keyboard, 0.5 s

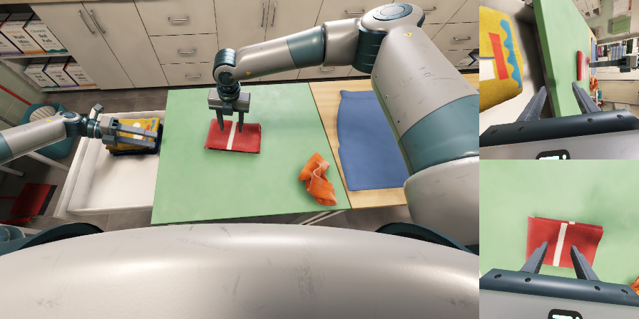R -31 583 431, 0 100 0, 99 0 -12, 60. L -344 625 401, 88 47 6, 47 -88 3, 66. Base. Head 0 63. Camera 1467, 0 89 45, 100 0 0

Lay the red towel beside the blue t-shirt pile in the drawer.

R> a1 f6 L> d7 f4
